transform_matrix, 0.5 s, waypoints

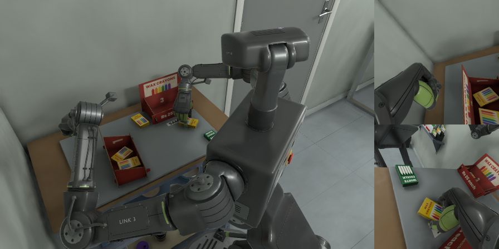R 410 -284 27, -13 -3 -99, -26 96 1, 28, tips 15 16 124, 15 75 125, 6 43 72, -9 40 64, -21 39 58. L 558 149 227, 13 -13 -98, -99 5 -14, 0, tips 21 -44 80, 17 -47 124, 6 -44 74, -10 -40 66, -22 -38 60. Base. Camera -108 555 902, 39 -63 -67, -85 -53 0
right matrix: -0.956 -0.264 -0.127 0.410 -0.263 0.964 -0.030 -0.284 0.130 0.005 -0.991 0.027; gripper: 0.028; thumb: 0.015 0.016 0.124; index: 0.015 0.075 0.125; middle: 0.006 0.043 0.072; ring: -0.009 0.040 0.064; little: -0.021 0.039 0.058
left matrix: -0.069 -0.989 0.129 0.558 -0.991 0.052 -0.125 0.149 0.117 -0.137 -0.984 0.227; gripper: 0.000; thumb: 0.021 -0.044 0.080; index: 0.017 -0.047 0.124; middle: 0.006 -0.044 0.074; ring: -0.010 -0.040 0.066; little: -0.022 -0.038 0.060
base: 0.000 0.000 0.000

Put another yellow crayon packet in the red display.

right matrix: -0.991 -0.031 -0.132 0.414 -0.031 1.000 0.003 -0.271 0.132 0.007 -0.991 0.092; gripper: 0.013; thumb: 0.016 0.029 0.122; index: 0.016 0.064 0.123; middle: 0.006 0.043 0.067; ring: -0.009 0.040 0.059; little: -0.020 0.041 0.054
left matrix: -0.069 -0.989 0.129 0.558 -0.991 0.052 -0.127 0.150 0.119 -0.137 -0.983 0.228; thumb: 0.022 -0.045 0.081; index: 0.017 -0.048 0.125; ring: -0.010 -0.040 0.067
base: 0.000 0.000 -0.001
